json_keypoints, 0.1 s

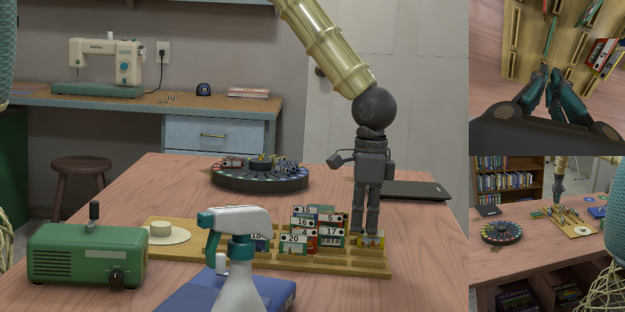R 796 -580 836, 0 0 -100, 51 86 0, 8. Base. Camera -16 -1784 1271, 39 90 -21, 92 -39 4
{"arm": {"points": [795.9, -580.0, 956.3, 788.6, -591.8, 836.2, 802.8, -567.7, 836.3]}, "base": [0.0, 0.0, 0.000]}

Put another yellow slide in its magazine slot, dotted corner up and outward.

{"arm": {"points": [795.9, -580.4, 951.6, 788.6, -592.8, 831.6, 803.4, -567.8, 831.6]}}
